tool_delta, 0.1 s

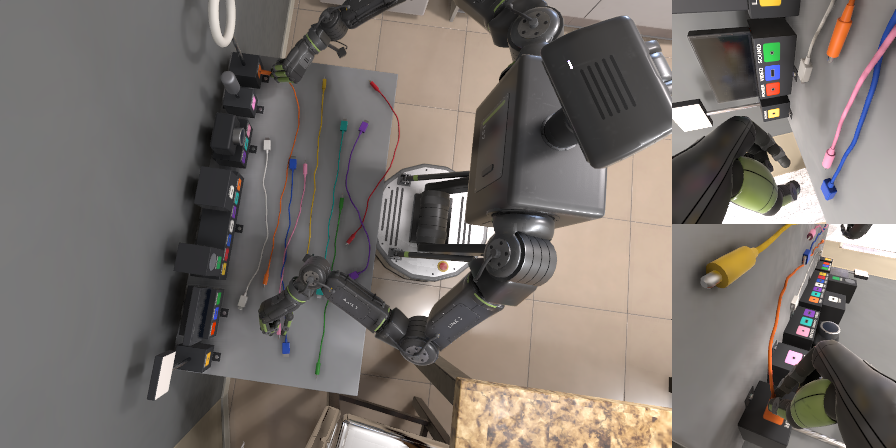R -176 1086 600, -86 49 12, -13 1 -99, 0, tips 17 37 125, 17 52 126, 6 43 70, -10 41 61, -21 40 56. L -150 1066 -135, 0 58 -82, 100 2 1, 8, tips 15 -30 124, 15 -63 125, 6 -44 74, -10 -40 66, -21 -39 59. Base. Camera 1131, 0 99 14, 100 -1 0

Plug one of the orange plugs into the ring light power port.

R499500502500499500500t499511497i501492498m500500499r500500501l501500499 L500500500500500500499t500500500i500500500m500499499r500500500l499500500 B500500500
